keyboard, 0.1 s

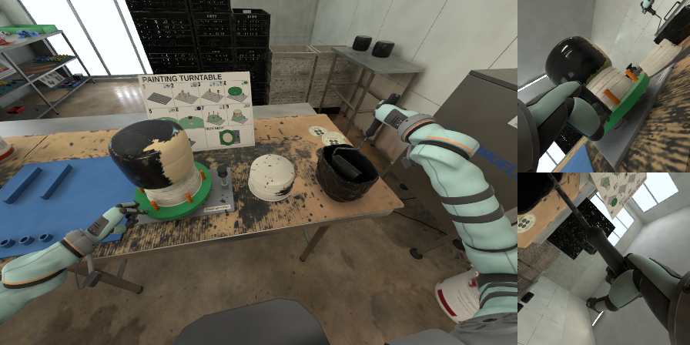R 361 214 455, 51 3 86, -85 -14 51, 9, tips 13 12 105, 16 34 55, 5 33 54. L -316 445 246, 35 71 62, -35 71 -61, 0, tips 18 -37 67, 15 -42 105, 5 -36 62. Base. Head -11 40. Camera 1363, 2 74 68, 100 -2 0

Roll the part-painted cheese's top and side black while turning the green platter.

R> r3 z3 L> a4 w2 e1
